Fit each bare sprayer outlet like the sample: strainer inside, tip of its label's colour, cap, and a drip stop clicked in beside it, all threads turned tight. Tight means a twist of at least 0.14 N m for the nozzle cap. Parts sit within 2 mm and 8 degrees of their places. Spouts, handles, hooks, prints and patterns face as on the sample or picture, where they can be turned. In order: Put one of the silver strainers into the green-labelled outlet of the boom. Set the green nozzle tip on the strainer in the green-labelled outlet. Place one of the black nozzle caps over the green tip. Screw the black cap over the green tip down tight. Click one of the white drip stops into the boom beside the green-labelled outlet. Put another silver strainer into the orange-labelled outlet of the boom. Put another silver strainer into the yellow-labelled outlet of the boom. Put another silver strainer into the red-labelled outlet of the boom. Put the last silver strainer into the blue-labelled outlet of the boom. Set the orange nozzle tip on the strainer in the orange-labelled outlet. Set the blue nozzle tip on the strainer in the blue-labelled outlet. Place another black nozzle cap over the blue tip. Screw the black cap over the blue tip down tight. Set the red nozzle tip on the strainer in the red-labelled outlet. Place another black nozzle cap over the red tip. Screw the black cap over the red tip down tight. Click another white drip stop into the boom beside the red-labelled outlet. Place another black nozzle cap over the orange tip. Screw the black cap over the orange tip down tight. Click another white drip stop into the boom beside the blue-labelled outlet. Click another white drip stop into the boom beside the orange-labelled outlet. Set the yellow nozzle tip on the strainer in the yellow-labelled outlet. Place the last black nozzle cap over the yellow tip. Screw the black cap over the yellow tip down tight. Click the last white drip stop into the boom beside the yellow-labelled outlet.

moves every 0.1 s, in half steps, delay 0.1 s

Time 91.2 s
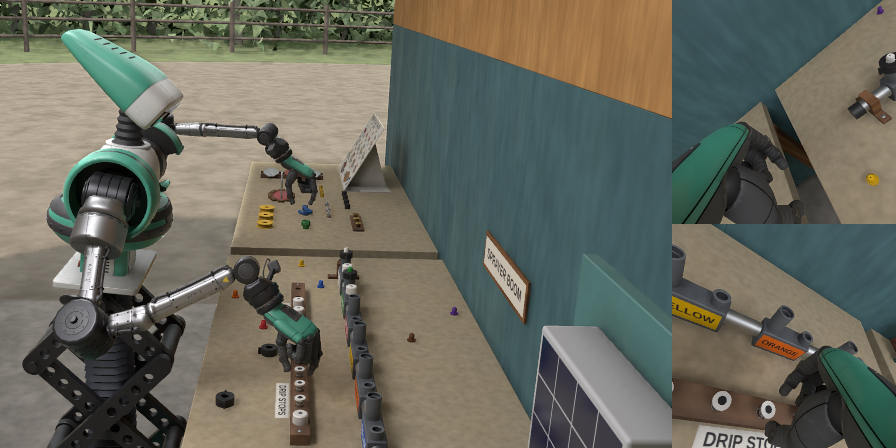C516 R489679603500600500596500472018t515524625i515570625m506543574r490540566l479539559e386659599 L480650823500600500400500496023t515480624i515427625m507457574r490460566l479461560e372603835

R503536500t500504500i500498500
R500530500t500506500i500495500
R500522500t500506500
Rt500506500i500495500
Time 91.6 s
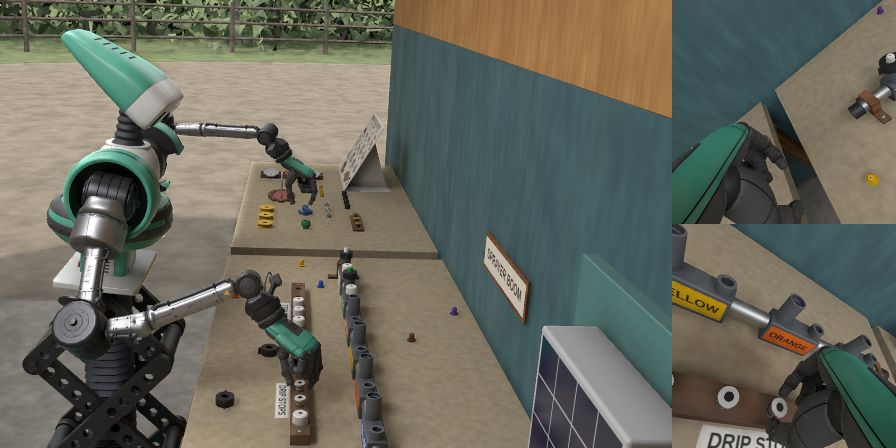C516 R489685603500600500596500472012t515528625i515567625m506543574r490540566l479539559e385661601 L480650823500600500400500496023t515480624i515427625m507457574r490460566l479461560e372603835

Rt500505500i500495500
Rt500500499i500495500
Rt500499499i500495500
Rt500498500i501495500
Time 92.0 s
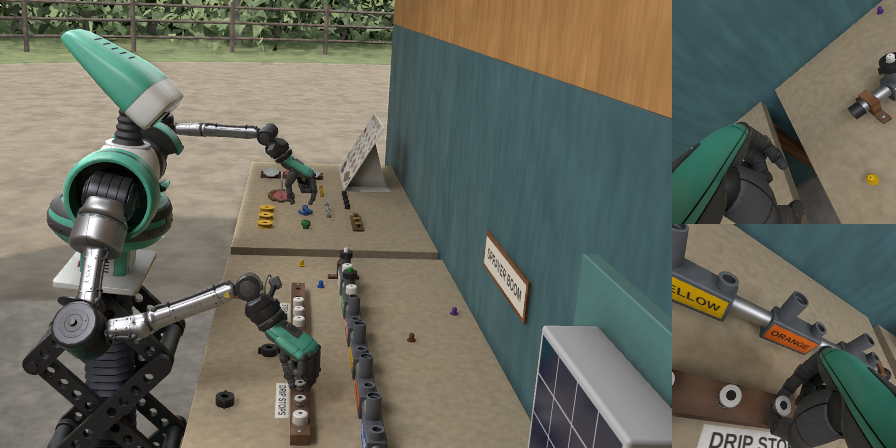C516 R489686603500600499596500472006t515531624i515562626m506543574r490540566l479539559e385661601 L480650823500600500400500496023t515480624i515427625m507457574r490460566l479461560e372603835

R500500500i501495500
Ri501494500
Rt500502499i500498499
Rt501507498i501495498m500500499r500500499l500500499
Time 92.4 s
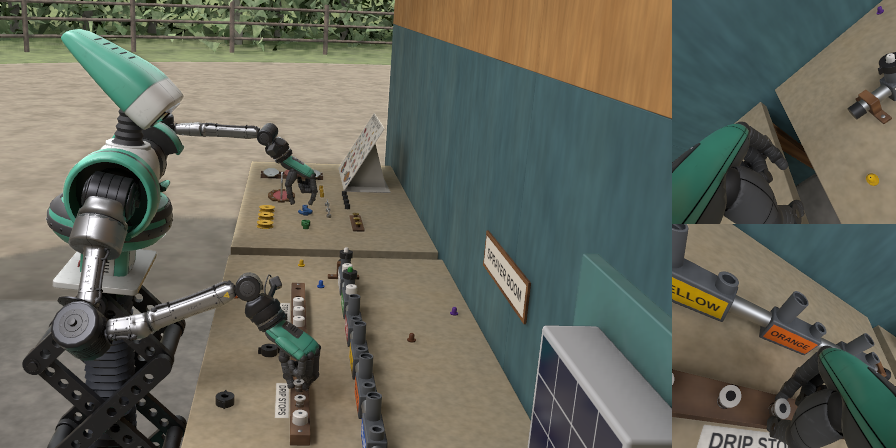C516 R490686603500600499596500472007t515529625i516558626m506543574r490540566l479539559e385661601 L480650823500600500400500496023t515480624i515427625m507457574r490460566l479461560e372603835

Rt501511497i501492496m500500497r500500497l500500497
R499498499t501509498i501492497
R499484499m500500497r500500497
R500466500m500500497r500500497l501500498
